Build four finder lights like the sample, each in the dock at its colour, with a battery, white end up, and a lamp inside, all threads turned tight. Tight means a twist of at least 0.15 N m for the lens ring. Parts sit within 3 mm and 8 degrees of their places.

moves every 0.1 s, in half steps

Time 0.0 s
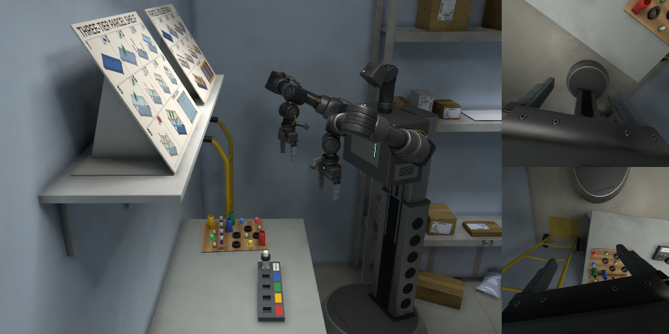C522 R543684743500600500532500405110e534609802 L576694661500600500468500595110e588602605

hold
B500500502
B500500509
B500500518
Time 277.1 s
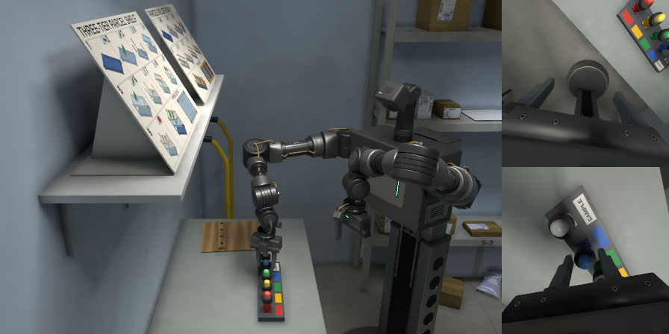C522 R512746611500600500593500464047e503651665 L577694561500600500451500587110e599602508

R500500500500378500500e499482492
R500500500500378500500
R500500500500376500500e500474490
R500498500500376500500
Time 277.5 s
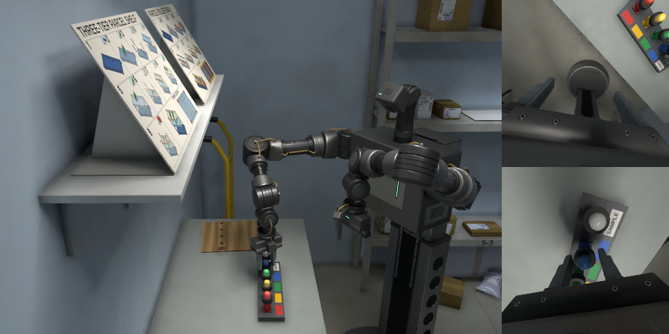C522 R512746611500600500584500555047e503648664 L577694561500600500451500587110e599602508

R500498500500378500500
R500500500500378500500
R500500500500378500500e502476490
R500500500500378500500
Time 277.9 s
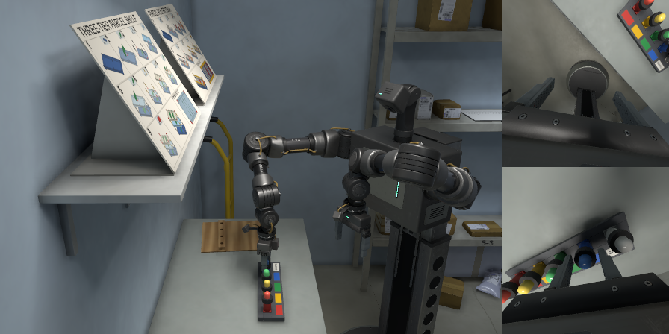C522 R512746611500600500517500599047e503643662 L577694561500600500451500587110e599602508

R500498500500378500500
R502500500500376500500e504476489
R502498500500378500500
R500498500500378500500e503494494
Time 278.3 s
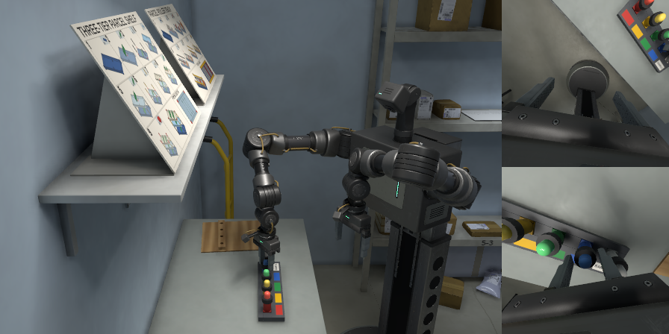C522 R512746611500600500438500578047e504639659 L577695561500600500451500587110e599602508

R500498500500378500500
R500500500500378500500e500508502
R498498500500378500500
R500500500500376500500e497508506
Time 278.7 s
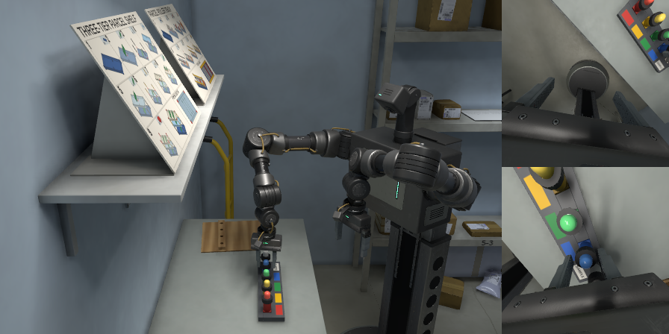C522 R512746611500600500400500507047e504639659 L577694561500600500451500587110e600603508

R500500500500378500500
R500502500500378500500
R500502500500378500500e500502502
R500498500500378500500
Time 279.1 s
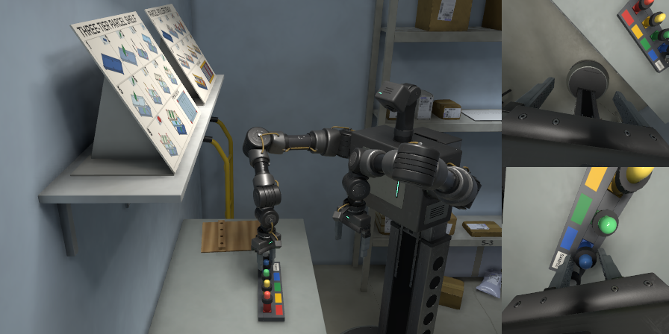C522 R512746611500600500428500431047e504638659 L577694561500600500451500587110e599602508

R500498500500378500500
R500498500500404500500
R502500500500446500500
hold
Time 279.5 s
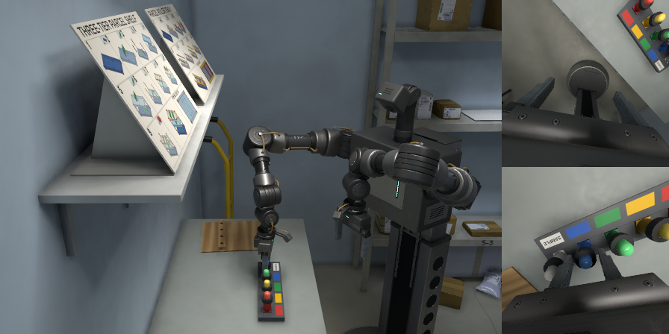C522 R512746611500600500484500401047e505637658 L577694561500600500451500587110e599602508

hold
hold
R500500500500500500485
hold
hold
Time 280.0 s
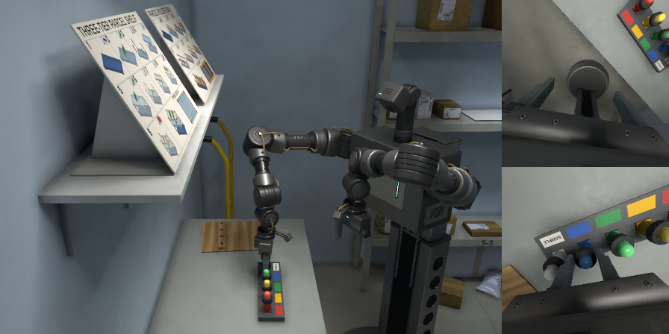C522 R512746611500600500485500401037e505637658 L577694561500600500451500587110e599602508

hold
hold
R500500500500500500494
R500500500500526500500
R500500500500570500500
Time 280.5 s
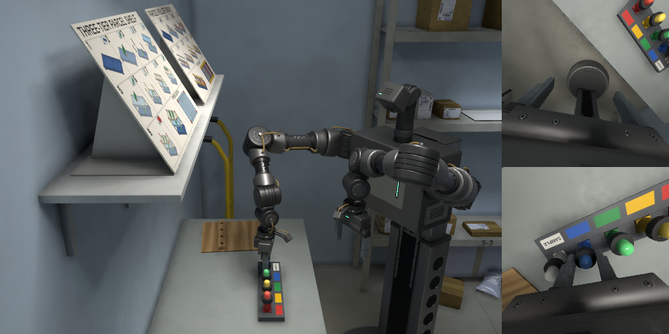C522 R512746611500600500474500403037e505637658 L577694561500600500451500587110e599602508

R500500500500606500500
R500500500500618500500
R500500500500622500500
R500500500500622500500e496522513
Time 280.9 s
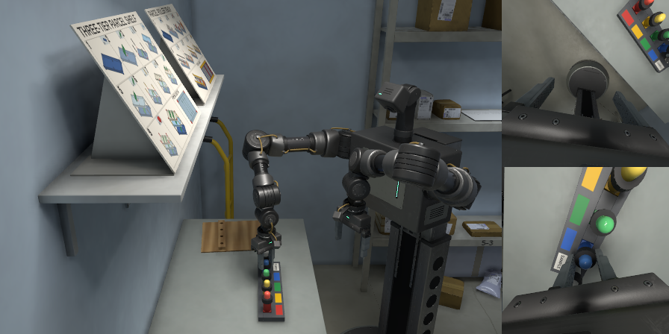C522 R512746611500600500418500443037e504642661 L577694561500600500451500587110e599602508

R500500500500622500500
R502500500500622500500
R502500502500624500500e496518511
R502500502500622500500
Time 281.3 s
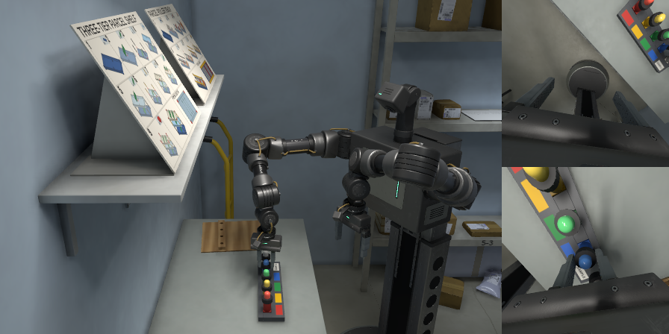C522 R512746611500600500405500532037e503646663 L577694561500600500451500587110e599602508

R502500500500622500500
R500500500500622500500
R500500500500622500500
R500500500500622500500e499520504
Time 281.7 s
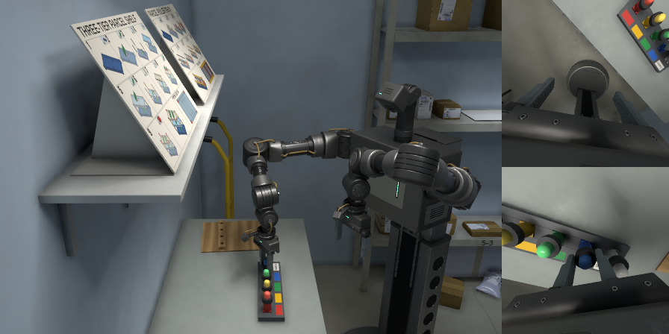C522 R512746611500600500450500587037e503650665 L577694561500600500451500587110e599602508

R500500500500624500500
R500500500500622500500e500506502
R500500500500622500500e500494498
R502500500500622500500
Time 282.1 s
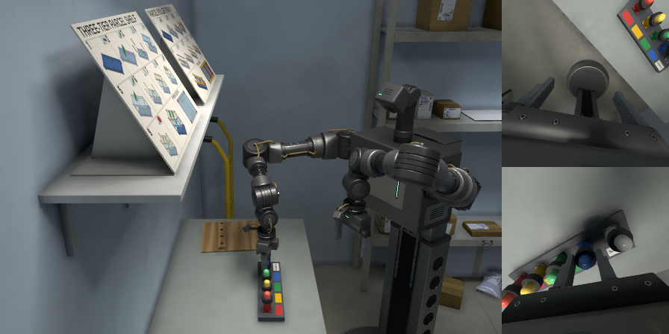C522 R512746611500600500541500591037e503652666 L577694561500600500451500587110e600602508

R502500500500622500500e500502500
R500502500500624500500e500500500
R500500500500622498500
R502500500500622500500e500504498
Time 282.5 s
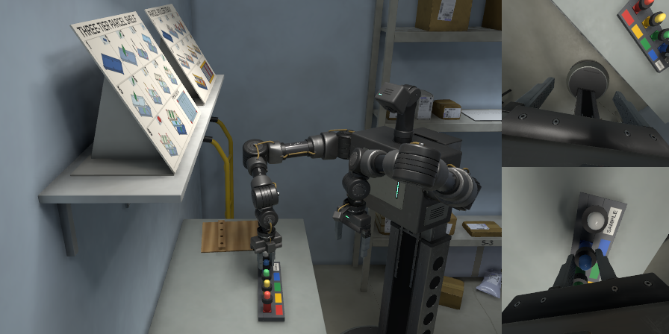C522 R512746611500600500595500531037e503653666 L577694561500600500451500587110e599602508

R502502500500622500500e500494498
R502500500500624500500
R500500500500624498500e500502500
R500500500500622498500e500498500
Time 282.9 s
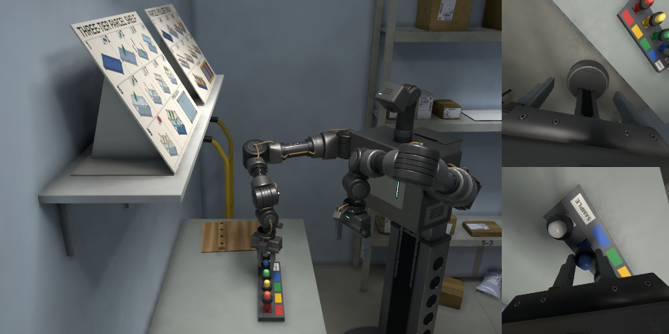C522 R512746611500600500587500450037e503653666 L577694561500600500451500587110e599602508

R500500500500598500500
R502500500500552500500
hold
hold
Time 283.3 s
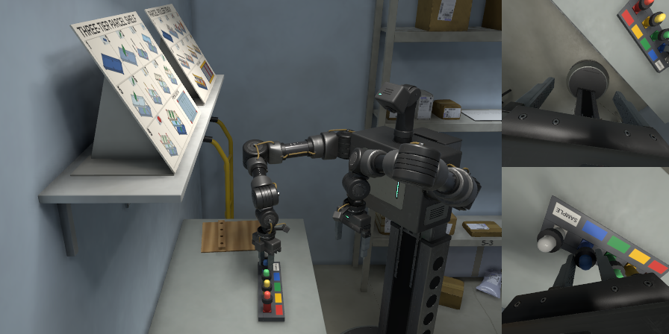C522 R512746611500600500565500424037e503653666 L577694561500600500451500587110e599602508

hold
R502500500500500500510
hold
R500500500
hold
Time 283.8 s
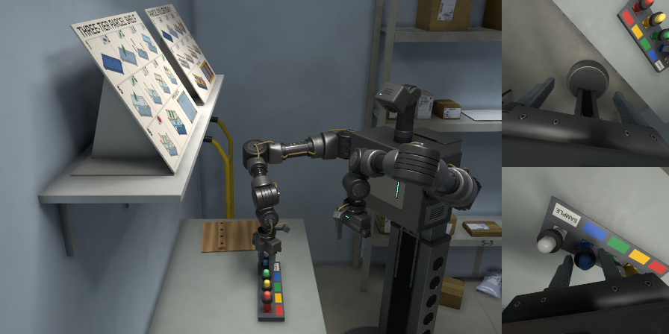C522 R512746611499600500565500424047e503653666 L577694561500600500451500587110e599602508

R500500500500474500500
R500500500500430500500e500484498
R500500500500394500500
R500498500500380500500
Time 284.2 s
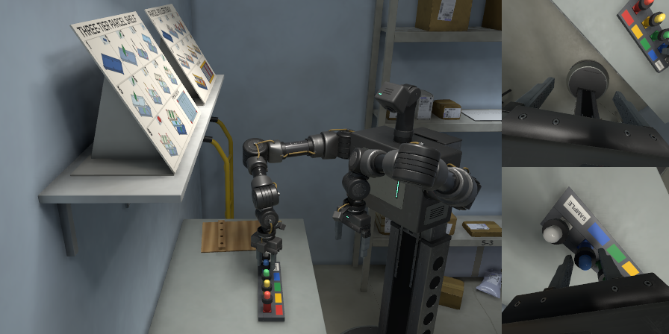C522 R512746611500600500589500455047e503651665 L577694561500600500451500587110e599602508

R500498500500378500500e499476492
R500500500500378500500
R500500500500378500500
R500500500500378500500e502478490
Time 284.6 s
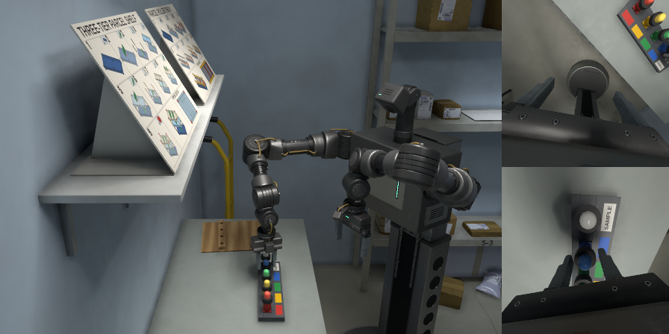C522 R512746611500600500597500526047e503647664 L577694561500600500451500587110e600602508

R500498500500378500500
R502498500500378500500
R502500500500378500500e505478485
R500500500500376500500
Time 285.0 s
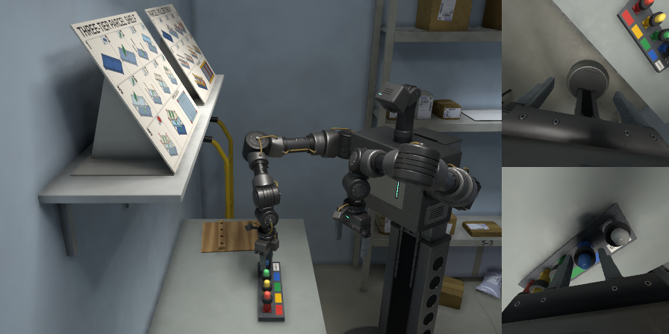C522 R512746611500600500537500593047e504642661 L577694561500600500451500587110e599602508

R500500500500376500500
R500498500500378500500
R500500500500378500500e501494496
R500500500500378500500
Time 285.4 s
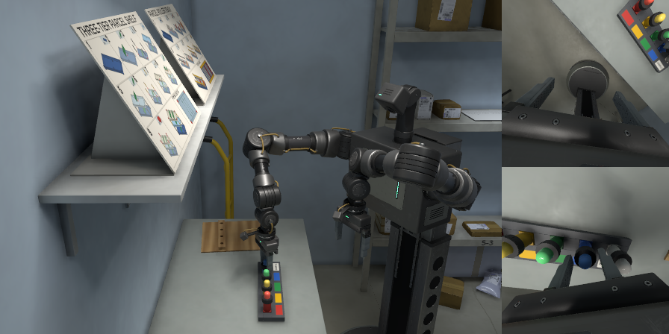C522 R512746611500600500456500590047e504639659 L577694561500600500451500587110e600602508

R500500500500376500500e497504506
R500500500500378500500
R500500500500378500500e500506502
R500500500500376500500
